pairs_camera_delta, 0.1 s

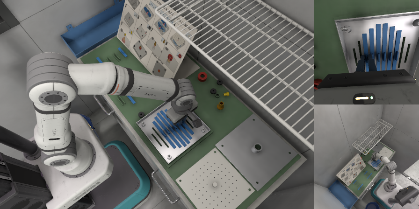R 98 62 897, 8 44 89, -79 57 -21, 10. Base. Camera 868, -9 -45 -89

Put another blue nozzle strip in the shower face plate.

position x=+0 y=-2 z=-3 grip=+8
